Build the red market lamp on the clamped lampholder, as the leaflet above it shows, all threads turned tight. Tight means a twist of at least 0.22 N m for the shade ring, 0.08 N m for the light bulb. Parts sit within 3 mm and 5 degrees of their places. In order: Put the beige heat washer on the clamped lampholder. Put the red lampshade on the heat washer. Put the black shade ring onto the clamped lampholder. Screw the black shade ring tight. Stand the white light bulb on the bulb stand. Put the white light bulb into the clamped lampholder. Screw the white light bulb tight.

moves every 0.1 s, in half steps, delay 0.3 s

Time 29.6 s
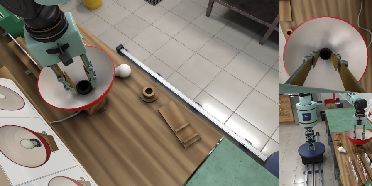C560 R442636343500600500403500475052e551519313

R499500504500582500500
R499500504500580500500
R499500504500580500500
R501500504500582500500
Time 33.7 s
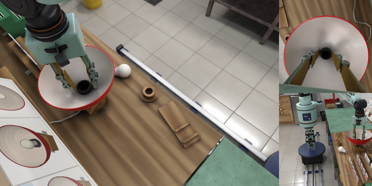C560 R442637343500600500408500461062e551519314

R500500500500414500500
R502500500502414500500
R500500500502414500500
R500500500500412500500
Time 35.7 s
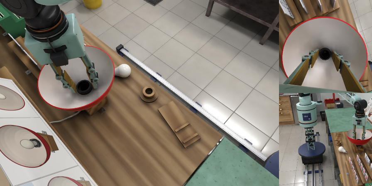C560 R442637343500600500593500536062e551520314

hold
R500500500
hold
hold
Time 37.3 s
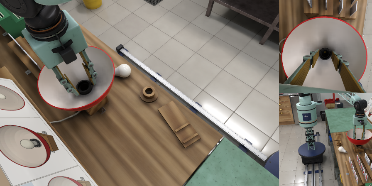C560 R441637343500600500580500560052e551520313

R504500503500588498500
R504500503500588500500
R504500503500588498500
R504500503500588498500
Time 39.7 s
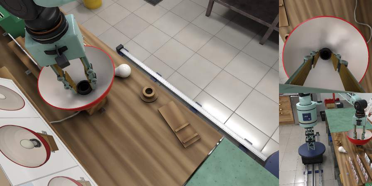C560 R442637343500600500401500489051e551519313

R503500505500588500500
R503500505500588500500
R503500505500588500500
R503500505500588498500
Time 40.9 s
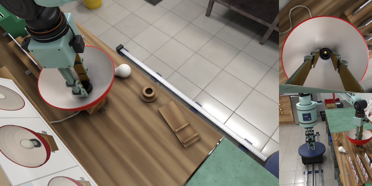C560 R441637343500600500504500600051e551520313

hold
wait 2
R504500503500500500510
R505500505500496498500
R505500505500484498500
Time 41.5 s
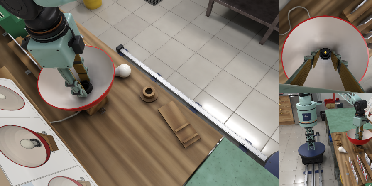C560 R441637343500600500504500600051e551520313

R505500505500468500500
R504500503500444500500
R500498500500424500500
R498500498500414500500
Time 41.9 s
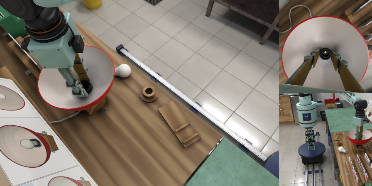C560 R442637344500600500493500600062e551520314

R500500500500412500500
R500500500500412500500
R500502500500412500500
R502500500500412500500
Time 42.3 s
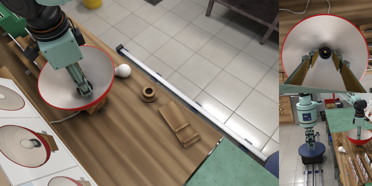C560 R442637344500600500440500580062e551519314

R502500500500414500500
R500500500500414500500
R500500500500412500500
R500500500500412500500
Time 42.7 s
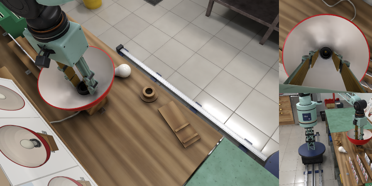C560 R442637344500600500404500529062e551519314

R500500500500412500500
R500500500502414500500
R500500500502414500500
R500498500500412500500
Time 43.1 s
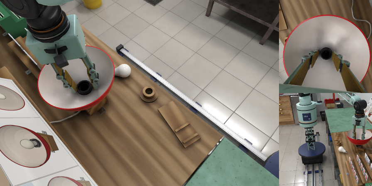C560 R442637344500600500403500475062e551519314

R500500500500412500500
R502502500500414500500
R500500500500414500500
R500498500500412500500
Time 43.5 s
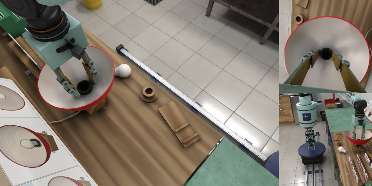C560 R442637344500600500437500423062e551519313

R500500500500412500500
R500500500500414500500
R500500500500414500500
R500502500500412500500
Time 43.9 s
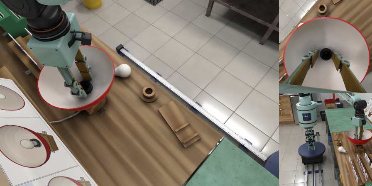C560 R442637344500600500502500400062e552518314

R500500500500412500500
R500500500500412500500
R500500500500412500500
R500500500500414500500
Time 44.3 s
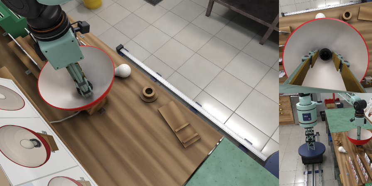C560 R442637344500600500560500420062e551519314

R500500500500414500500
R500500500500412500500
R500498500500412500500
R500500500500414500500
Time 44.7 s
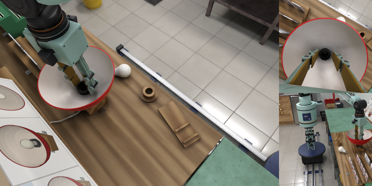C560 R442637344500600499596500470062e551520314

R500502500500414500500
R500500500500412500500
R500500500500412500500
R500500500500412500500
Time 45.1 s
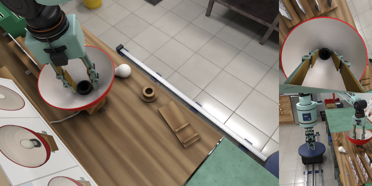C560 R442637344501600500595500532062e551520314

R500500500500418502500
R500500500500448502500
hold
R500500500
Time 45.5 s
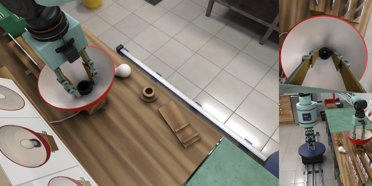C560 R442637344500600500558500581062e551520314

hold
hold
hold
R500500500500500500483
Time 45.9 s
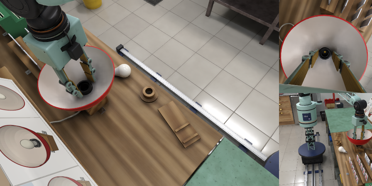C560 R442637344500600500551500586062e551519314

R500500500500504500500
R500500500500516500500
R503500505500532498500
R503500505500556498500
R503502505500576498492
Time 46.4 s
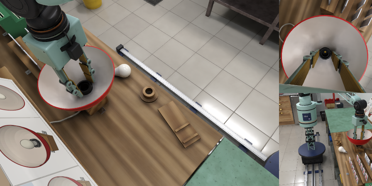C560 R442637343500600500553500585052e551519313

R503502505502588498500
R503502505502590498500
R505500505502590498500
R505500507500588498500
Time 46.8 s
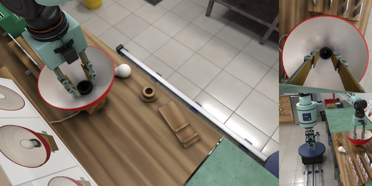C560 R442637343500600499583501556052e551520314

R505500507500588498500
R505500505500590498500
R505500505500590498500
R505500505500588498500
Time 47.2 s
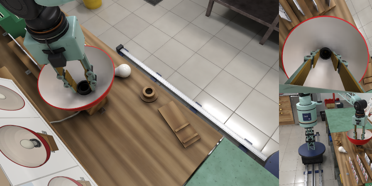C560 R442637343500600499600500496051e551519314

R507500505500588498500
R507500505500590498500
R507500505500590498500
R507500505500588498500
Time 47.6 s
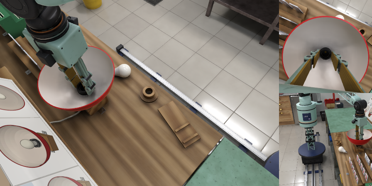C560 R441637343499600499583500444051e551519313

R507500505498588498500
R507500505498590498500
R507500505498590498500
R507500505498588498500
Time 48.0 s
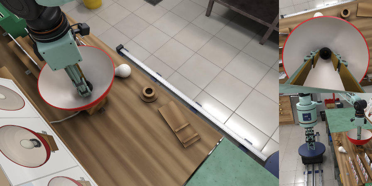C560 R441637343499600500527500404051e551518313

R507500503498588498500
R507500503498590500500
R507500503498590500500
R507500503498588500500
